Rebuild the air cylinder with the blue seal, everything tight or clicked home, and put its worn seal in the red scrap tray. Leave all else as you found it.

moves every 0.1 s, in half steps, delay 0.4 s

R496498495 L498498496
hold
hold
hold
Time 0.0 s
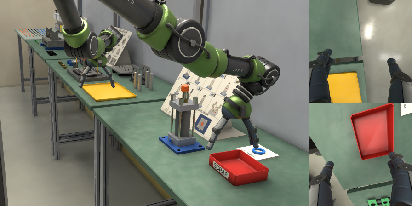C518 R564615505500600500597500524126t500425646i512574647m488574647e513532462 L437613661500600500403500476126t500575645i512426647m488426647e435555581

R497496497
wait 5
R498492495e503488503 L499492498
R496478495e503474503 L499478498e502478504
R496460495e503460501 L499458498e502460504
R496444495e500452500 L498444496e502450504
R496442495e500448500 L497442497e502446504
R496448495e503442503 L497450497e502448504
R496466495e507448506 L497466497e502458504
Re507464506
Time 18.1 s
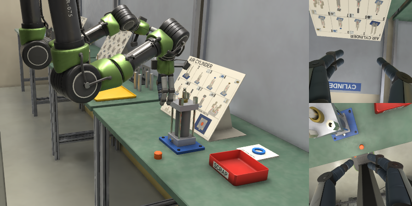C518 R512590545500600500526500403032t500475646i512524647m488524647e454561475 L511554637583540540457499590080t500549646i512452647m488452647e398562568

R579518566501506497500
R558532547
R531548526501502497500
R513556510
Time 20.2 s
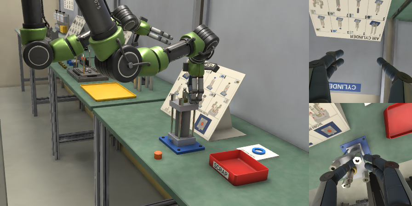C518 R539598568500600500518500402019t500481646i512516646m488517646e476552494 L511554638583540540457499590080t500549646i512452647m488452647e398562568

R447500514
R479500551t500506499i500500499m500499500
R533494529i500501500
R554498479i500498499
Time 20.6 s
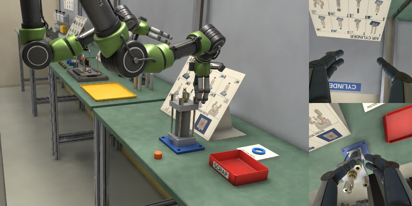C518 R544597567500600500518500402023t500478646i512518647m488518647e480550496 L511554638583540540457499590080t500549646i512452647m488452647e398562568

R511500451i500493499
R457502462
R447500514t500500499i500499500
R479502551
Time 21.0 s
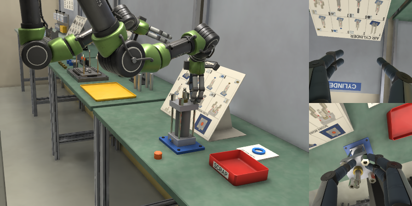C518 R541597571500600499518499402021t500482646i512522647m488518647e479550498 L510553637583540540457499590080t500549646i512452647m488452647e398562567

R533494529t500504499
R556498478t500501500
R512500449i500492498
R457500462i500497499m500499499
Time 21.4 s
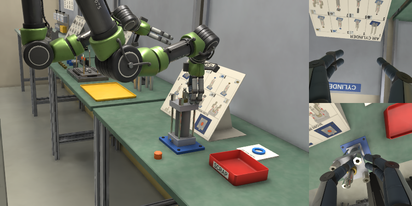C518 R539598569500600500518500402021t500480646i512517647m488518647e476552494 L511554638583540540457499590080t500549646i512452647m488452647e398562568

R447502514i500499500
R479502551
R533496529t500504499
R556496478t500501500
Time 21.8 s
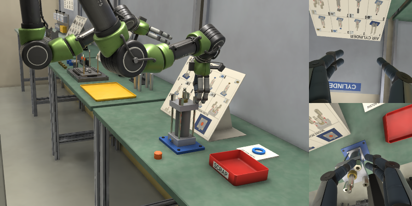C518 R544597567500600500518500402022t500479646i512518647m488518647e480550497 L511554638583540540457499590080t500549646i512452647m488452647e398562568

R511500449i500493498
R457500462m500499500
R447502514i500499500
R480502550
